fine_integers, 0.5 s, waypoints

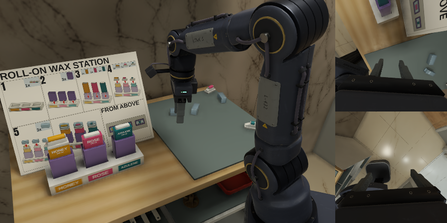R 434 -296 256, 0 0 -100, 0 -100 0, 110. L 205 472 142, -1 0 -100, 93 37 0, 44. Base. Camera -472 318 595, 81 23 -54, 29 -96 3
43401,-29627,25627,31409,-1,-30,11000,20455,47217,14228,-17590,-25959,6,4419,0,0,0

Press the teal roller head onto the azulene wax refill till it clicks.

43430,-29634,25609,31416,-1,-16,11000,33571,31916,10975,-21017,-23308,-62,4419,1,7,-4
